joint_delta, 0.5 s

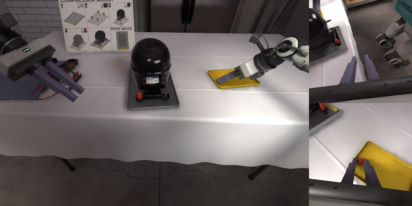R joints 87 40 -91 55 -71 50 -31, 724 -267 786, 51 39 -77, 62 -79 0, 25. L joints 79 59 -64 77 -56 96 -75, 481 262 880, -11 -68 -72, -99 16 0, 25. Torso joints 193. Base. Head 3 44. Camera 152 5 1166, 72 4 -69, 6 -100 0

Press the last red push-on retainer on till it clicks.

R500500500501499500501475
